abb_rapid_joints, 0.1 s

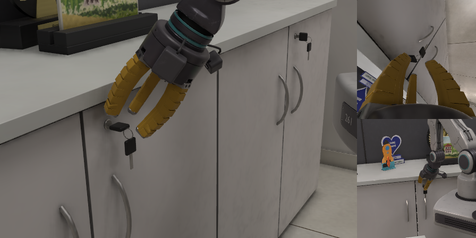R joints 24 39 142 -37 -67, 435 -167 688, 53 -24 -81, -52 67 -54, 41. Torso joints 315. Camera 509 522 930, -20 -92 -34, -98 22 -2
MoveAbsJ [24.0,39.2,142.3,-37.2,-66.6], vmax, fine, tool0;
g_MoveTo 40.5;
Set_torso [315.2];

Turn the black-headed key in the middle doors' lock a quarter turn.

MoveAbsJ [25.8,42.3,141.4,-39.3,-66.9], vmax, fine, tool0;
g_MoveTo 39.4;
